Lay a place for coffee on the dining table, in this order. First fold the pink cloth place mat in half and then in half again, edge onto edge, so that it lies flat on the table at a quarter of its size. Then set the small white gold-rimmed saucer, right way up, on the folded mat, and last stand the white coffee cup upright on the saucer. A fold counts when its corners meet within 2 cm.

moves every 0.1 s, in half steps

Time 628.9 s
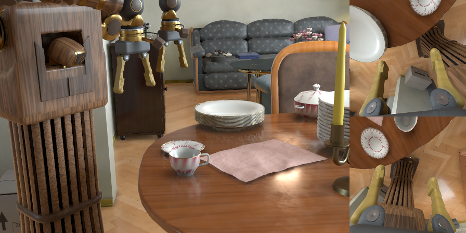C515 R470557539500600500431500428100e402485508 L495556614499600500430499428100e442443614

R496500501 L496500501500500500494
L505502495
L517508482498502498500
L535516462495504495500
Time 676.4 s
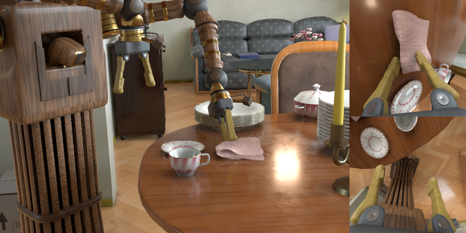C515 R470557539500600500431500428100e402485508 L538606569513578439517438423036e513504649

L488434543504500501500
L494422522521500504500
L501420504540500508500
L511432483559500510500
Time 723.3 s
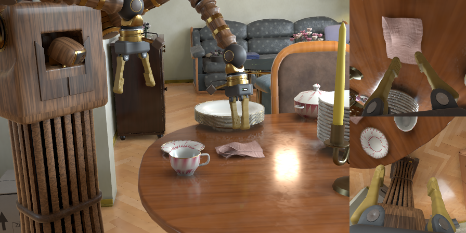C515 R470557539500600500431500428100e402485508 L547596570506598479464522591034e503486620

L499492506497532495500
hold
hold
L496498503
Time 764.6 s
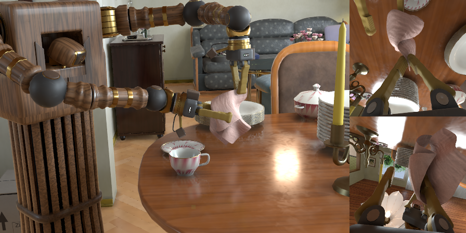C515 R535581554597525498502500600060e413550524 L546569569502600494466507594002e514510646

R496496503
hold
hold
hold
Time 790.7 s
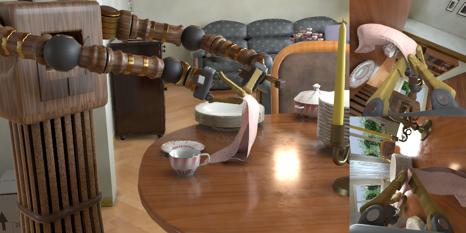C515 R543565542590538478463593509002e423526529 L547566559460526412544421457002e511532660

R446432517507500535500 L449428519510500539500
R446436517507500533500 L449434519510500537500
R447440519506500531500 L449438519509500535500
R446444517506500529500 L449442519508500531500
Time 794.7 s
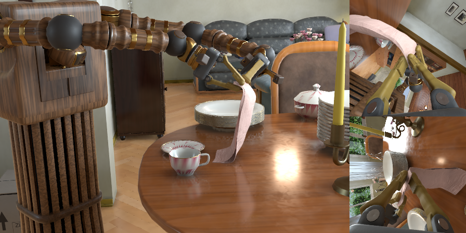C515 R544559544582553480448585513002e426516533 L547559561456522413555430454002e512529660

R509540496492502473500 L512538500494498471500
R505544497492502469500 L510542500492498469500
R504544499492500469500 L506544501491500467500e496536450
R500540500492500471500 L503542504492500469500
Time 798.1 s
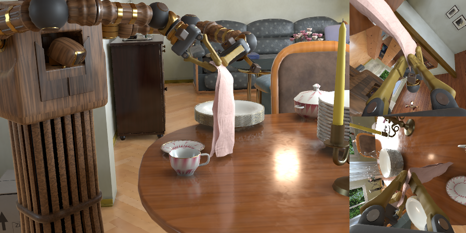C515 R526544548573566482436575516002e419501522 L530545565453518414569447451002e509523676

R430468516 L430466518503502514500
R428478517502500508500 L430478518502502510500
R424490517 L424490519
R420498518501500504500 L420498520
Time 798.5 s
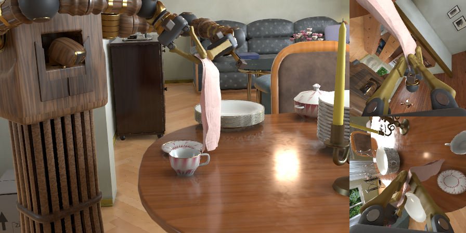C515 R517540550570570482432572516002e415496518 L521540567452516414572452450002e506521683

R422504518 L422502520
R428508517 L430506518
R445512511 L448512515
R463518508 L463518510
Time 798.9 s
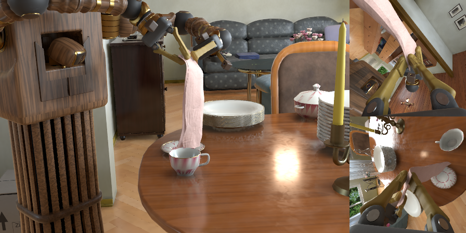C515 R505541552569570483432571517002e410493513 L509541570451516414573453450002e503521689

R478526504 L479526508
R489534504 L487532507
R493538504 L493536506
R495536503 L497536505
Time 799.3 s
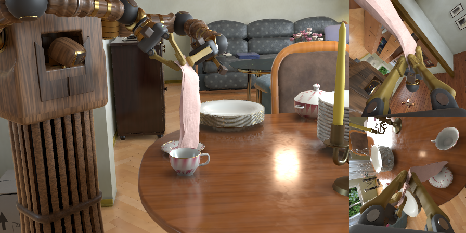C515 R503546553569571483431571517002e410495512 L506546570451516414573453450002e503521689

R502530502 L504530501
R514522497 L516522499
R533518493e518536511 L534516495
R547514492e524538518 L550512494
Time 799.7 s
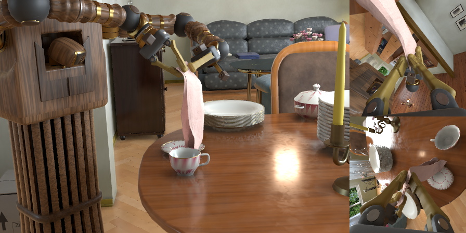C515 R505550552568571483431571517002e412498513 L508550570451516414573453450002e503523687

R557510490 L558510492
R561508490 L562510492e528524435
R559506488500500498500 L559508490500498498500
R557506488 L559508490499498496500
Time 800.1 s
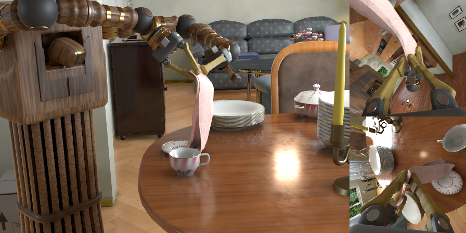C515 R514552551568571483431570517002e415501517 L518552568451516414573453450002e506524682

R555506489499500496500 L557504490499500494500
R555506489499500494500 L555504491498500492500
R553506489498500492500 L555504491498500490500
R553504489498500492500 L553506491498500490500
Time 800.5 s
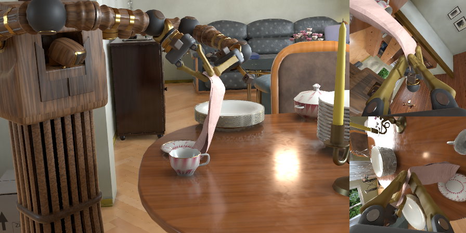C515 R522553549570570483432572517002e419504521 L526553566451516414571450450002e508526676

R553506489498500492500 L555506491498498488500
R553506487498500490500 L555508491495500487500
R551508488496500489500 L553508489495500485500
R547508488495500487500 L549508490494500483500
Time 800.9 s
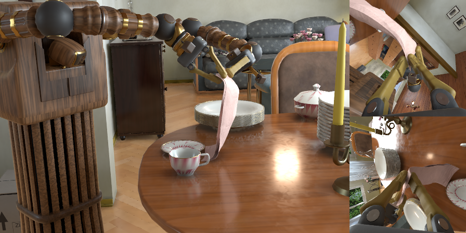C515 R531554547572567482435574516002e422507526 L535554564452518414568445451002e510527670

R541512490495500485500 L543510491496498482500
R533514491495500485500 L536514495496498480500
R529518494496500482500 L532518496496498478500
R525522495496500480500 L528522496495500476500
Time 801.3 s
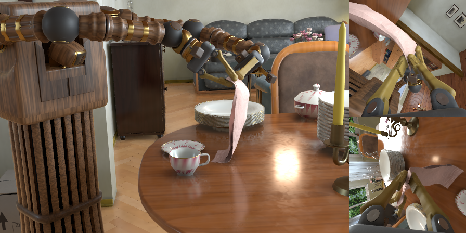C515 R539556545578560481442580514002e424511530 L543556562455520413562437453002e512528664

R523526493494500479500 L526526497493500475500
R521530494493500477500 L524530495492500473500
R517536494492500473500 L520534498492500471500
R515538495492500471500 L518538498494500471500
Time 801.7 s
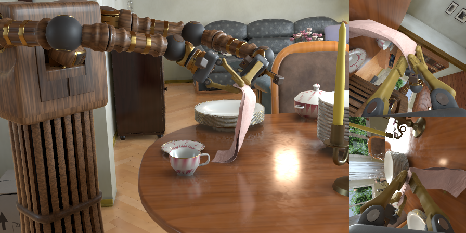C515 R543560544583551479450586512002e425517532 L547560561457523413553428455002e512529660

R511542496492500471500 L514542499494500469500
R507542496492500471500 L510542500494500469500
R504540497492500471500 L506540501492500471500e496534448
R500536500493500475500 L503534504495498475500e497536456
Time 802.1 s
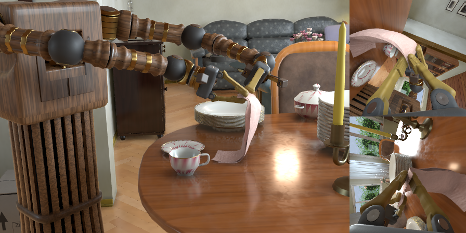C515 R547567543591536477465593508002e425526534 L550568560461526412539418458002e512532658

R496528503496500480500 L499528504496498480500e498530458
R493520504497500486500 L497518505497498486500
L495510505
hold
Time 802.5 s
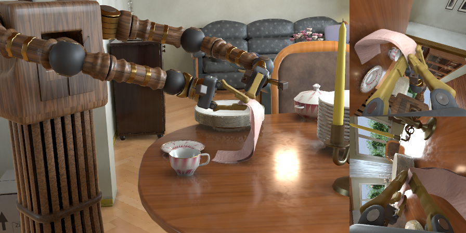C515 R547571543593527477474596506002e425532535 L551572561464528411532414460002e511535658

hold
hold
hold
hold
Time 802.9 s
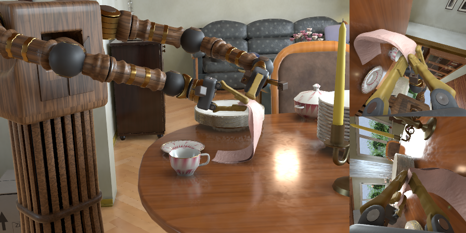C515 R547572543594527477474596506002e425533535 L551572561465528411532414460002e511535658

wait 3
R492498502500500498500 L495498503500500498500
R492500502499500496500 L495500503499500496500
R492504500498502492500 L495506503498502492500
R492510500498502490500 L493510504500502490500
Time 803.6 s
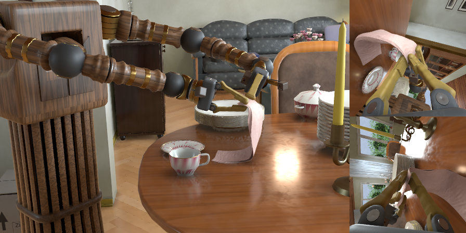C515 R547572543594525477476597506002e425533535 L551572560465528411531413461002e511535658

R490516500498502488500 L491518504501502485500
R486522501496500489500 L488526502502502481500
R484528501496500489500 L486532503502502477500
R480534500496500489500e492554530 L486538501503502475500
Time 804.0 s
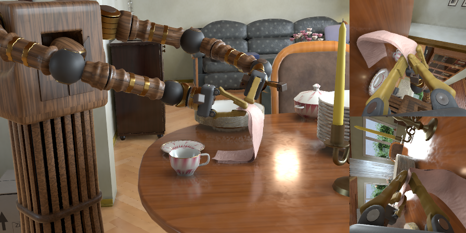C515 R546576543595519476481598505002e424538537 L550576560466532411523411460002e511535659

R478538500e489560529 L484542501503502475500
R473542499499500494500 L480546502505502474500
R467548500500500498500 L474550503507502472500
R464552503500500502500 L467556507508502470500
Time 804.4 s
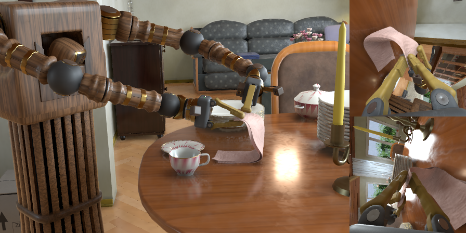C515 R544583543596516476484599504002e421546537 L548583560470538412510410458002e510537661

R460554506502500508500 L463558508511502471500
R458554504502500512500 L463556508511502475500
R460550504505500515500 L465552507512502479500
R462546504506500517500 L467550507511502482500
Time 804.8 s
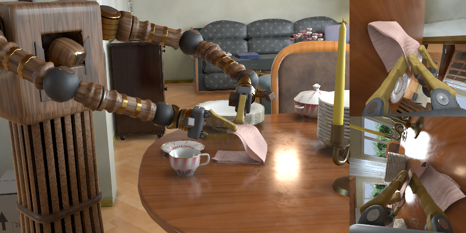C515 R539591543595520476480598505002e419549535 L543591560474545415499411454002e510537664

R466542503506500519500 L469546508511502483500
R466540505504500522500 L471542508511500485500
R468538502505500525500 L471540508510500488500
R470534502506500527500 L473536508510500490500
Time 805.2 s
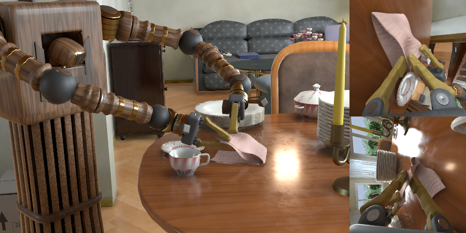C515 R534599544592532477469595508002e418549532 L538599561478552418490415448002e509537665

R474528501505500525500 L475530509509500492500
R478522502505500524500 L479524508507500494500
R482514502504500518500 L486516509505500495500
R486506501503502514500 L489510506
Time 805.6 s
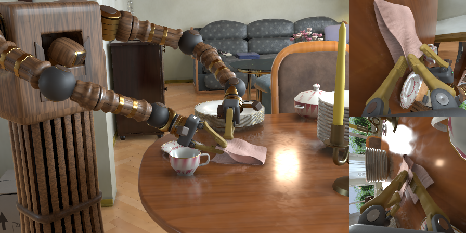C515 R531603544588543478459590510002e418547531 L535603561480556419487417446002e509537666

R490502500 L493506506504500497500
hold
L497500507
R494496499500500502500
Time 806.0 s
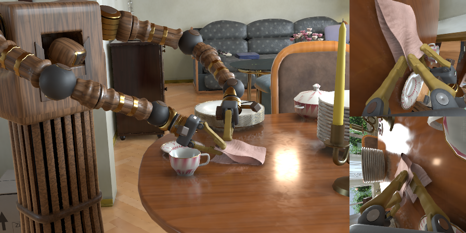C515 R531604544586547478455588511002e418546530 L535604561480557420486418445002e509537666

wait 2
L499498504
hold
R493496497 L497500505
R493498497501500504500 L497500507502500500500
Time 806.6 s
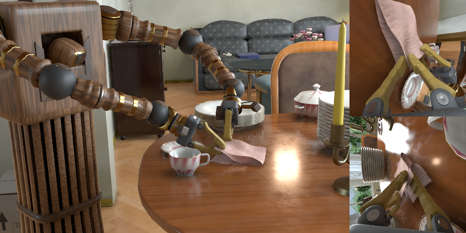C515 R531604545586547479454588511002e418546530 L535604561480557420486418445002e509537666

R490502500502500508500 L493504507504500499500
R488504502502500512500 L494506509506500499500
R486506503503502514500 L492508510508500498500
R486506503503502514500 L492508510508500498500
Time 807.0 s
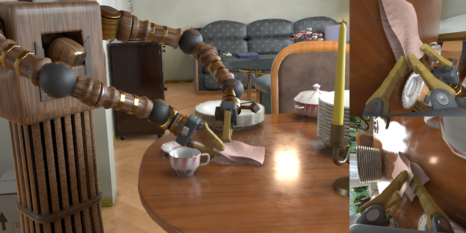C515 R530606545583552480450585512002e419545530 L534605562480559421486419443002e509537666

R488504502502502512500 L494508509508500498500
R490502500502500510500 L494506509
hold
R491498498
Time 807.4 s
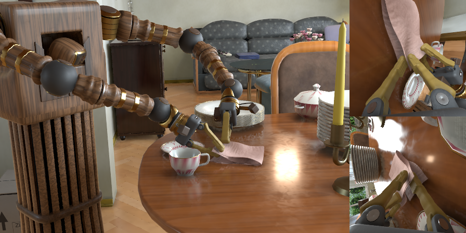C515 R529607546581556480446583513002e419544531 L533606562480560423486420441002e510536666

hold
hold
hold
R493496497498502500513
hold
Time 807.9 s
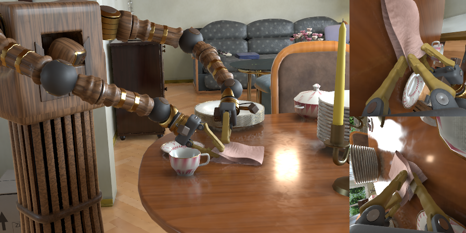C515 R529607545580556480446583513009e419544530 L533607563481561423485421441002e510536666

R495496503500500500500
hold
hold
hold
R492498502
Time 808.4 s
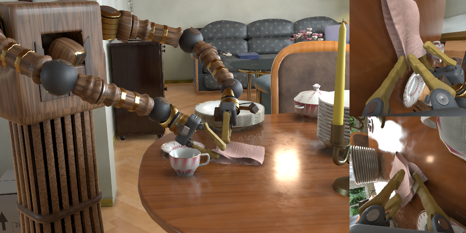C515 R529606545580556480446583513015e419543530 L533607563481561423486421441002e510536666

R482498504e497512505
R473498506e493512495
R465498509e489512488 L496498501502500498500
R462496512
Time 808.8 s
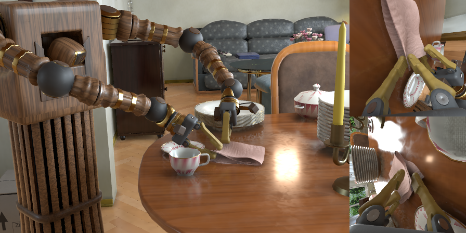C515 R526606545580556480446583513015e418544528 L533607563481561423485421441002e510536666

R458492513
R458486513 L498498502
R457482511 L498498502500500500500
R461480510
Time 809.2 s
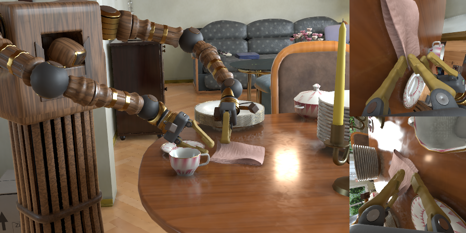C515 R521605547580556480446583513015e416544523 L533607563481562424485421440002e510535666

R471484508 L496498503
hold
R491494504
hold
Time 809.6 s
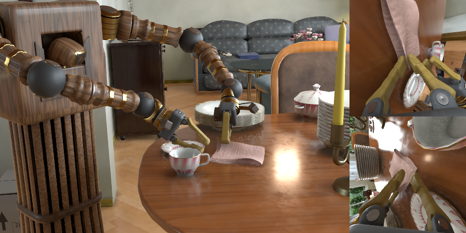C515 R517603548580556480446583513015e414542520 L533607563481561423485421440002e510535666

hold
hold
L496498503500500500514
hold
hold
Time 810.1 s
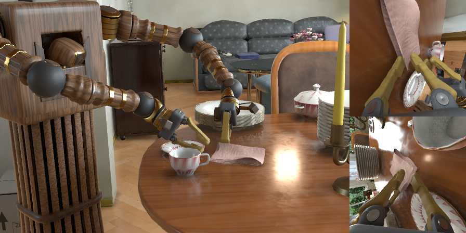C515 R517603548580556480446583513015e414542520 L533607563481561423485421440016e510536666

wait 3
R495496503
R489482504 L500496512
R479464506 L502496522
R469442508 L504494532
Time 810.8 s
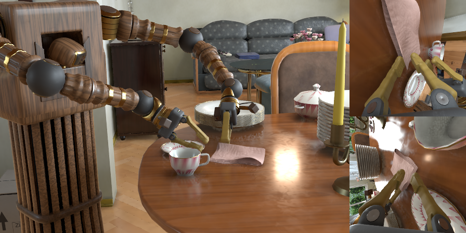C515 R516601548580556480446583513015e414541519 L534607564481561423485421440016e509535667

R461428508 L505490536e497514496
R452418504e481462459 L506476540
R442412497e476454452 L504462540
R435408491e469454447 L497446537
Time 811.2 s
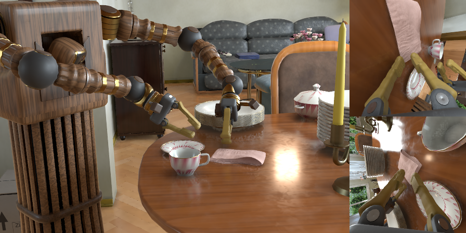C515 R510589548580556480446583514015e411535513 L535604569481561423485421440016e508534672

R430408488 L488430529
R438420488 L478420523
R451436490 L471414516
R468460494 L470424512
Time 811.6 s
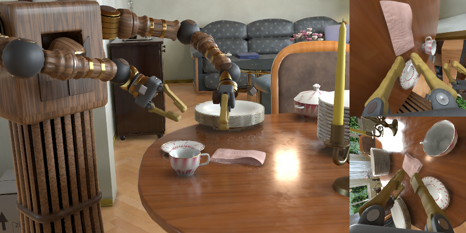C515 R501577546581556480446583513015e406527505 L533593573481561423485421440016e507528678

L475440509
L483462506
hold
hold
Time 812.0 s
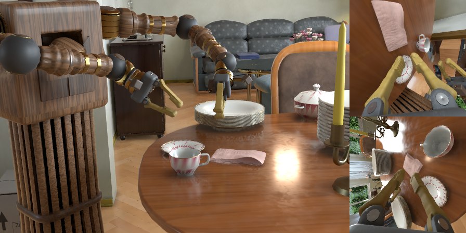C515 R499574546580556480446583513015e405525503 L530586574481561423485421440016e506524682

hold
L496498503
hold
R496500503500498500484 L495498505500498500514
R493504506500488500500 L480500510498494500500
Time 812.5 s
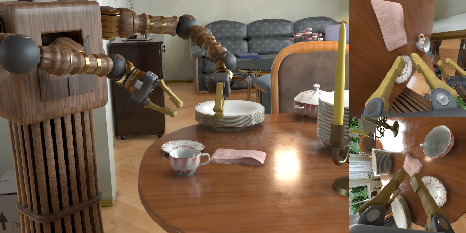C515 R499574546580556480446583513010e405525503 L530585574481561423486421440020e506524682

R488510511498476502500 L459504521494488499500
R482522514499458504500 L428508537488480500500
R479530518499446506500 L404508550484474501500
R481530516499452506500 L410506547486476501500
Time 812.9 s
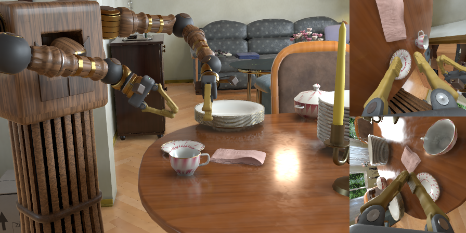C515 R497577547582557494443582503000e401524500 L521587578488558419491418443030e502523690

R485522515501464504500 L431502534490480500500
R490518512501476504500 L453500522492486502500
R494516509500482502500 L465502517494490501500
R496514509500484502500 L467500517494492501500
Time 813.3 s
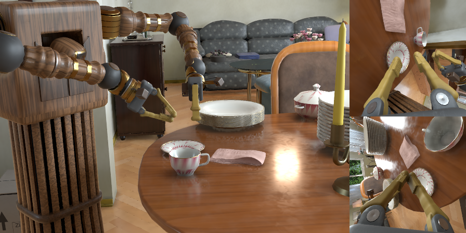C515 R496581549580559509441581493000e398522497 L512588583496553415497415447030e498522697

R496514509498486502500 L467502517496494501500
R495514507498486502500 L468500515496492501500
R495514507498486502500 L468500513496494501500
R494514509500484502500 L464496511494494501500e514496487
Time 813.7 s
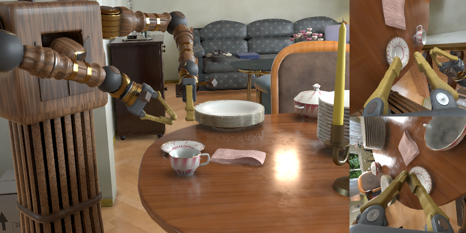C515 R496583550579560514441580488000e398522497 L508588585499551414499414449030e496521699

R496518509500484502500 L462500514494492501500e515492485
R503538516501478504500e517508513 L457524517494488499500e525494472
R515564522501472504500e532516526 L452550516494484499500e536502454
R526584527501474504500e545534540 L459562510e546508436
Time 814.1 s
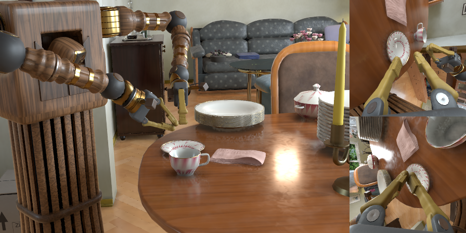C515 R497589552575561524442579481000e399523498 L502592587505548412502412452030e496521699

R536586525500482502500 L472558504496492501500
R533576522 L485540499
R526560517 L492522500
R515538513
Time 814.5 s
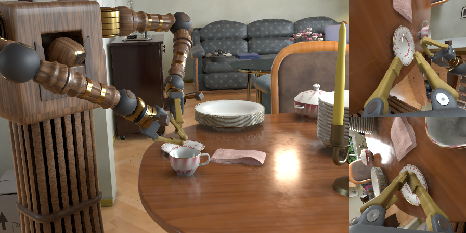C515 R503601555574561528443579478000e404529503 L499599587507547412503411454030e500522693

hold
hold
hold
hold
R495514503 L498500498
